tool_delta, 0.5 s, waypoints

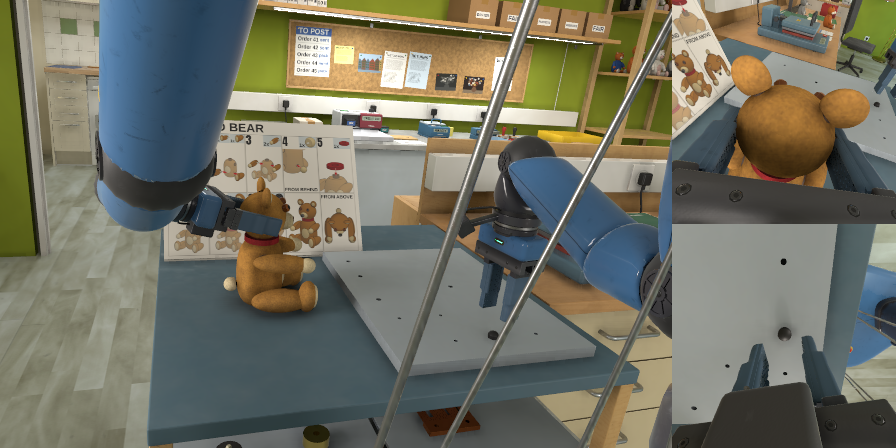R 279 344 722, 0 100 0, 44 0 -90, 36. L -102 266 825, 83 30 48, 50 0 -86, 81. Base. Camera 417, 2 31 95, 100 -8 0

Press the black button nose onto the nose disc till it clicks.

R499500542500500499464 L500500500500500500490 B500500500
